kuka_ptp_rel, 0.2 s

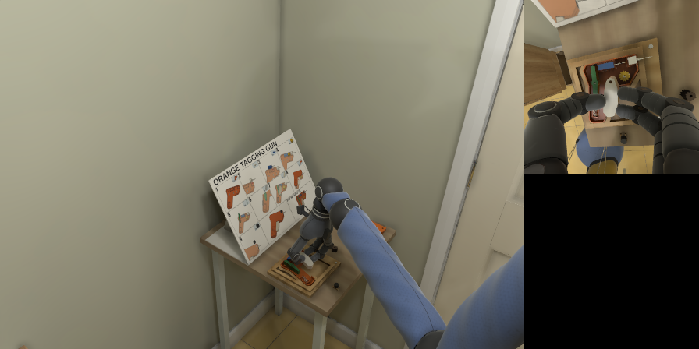R joints 14 -1 50 93 -5 -97 79, 616 -631 50, 19 7 -98, -54 -83 -16, 16, tips 0 -20 158, 15 18 160, -15 18 160. Torso joints 931. Base. Camera 372 378 1056, 30 -78 -56, -94 -35 -1

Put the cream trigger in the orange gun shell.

PTP_REL {A1 2.51, A2 -0.25, A3 3.30, A4 -1.79, A5 -0.64, A6 -3.29, A7 -0.40}
GRIP(1.1)
